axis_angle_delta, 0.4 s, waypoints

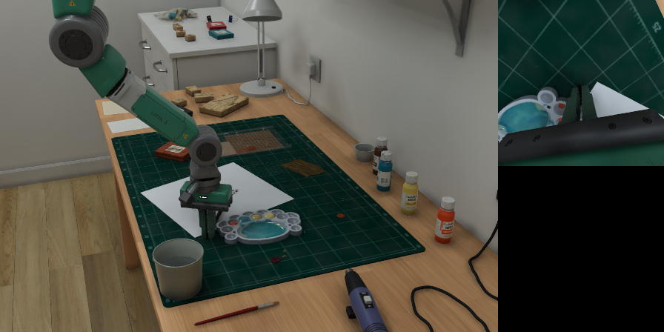R 204 56 16, 0 0 -100, -86 51 0, 5. Camera -75 -1116 775, 28 85 -44, 95 -32 -2

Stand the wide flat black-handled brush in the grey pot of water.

position: -5.1 -8.4 12.6; rotation: -0.86 0.51 0.03 21.3; gripper: 0.0
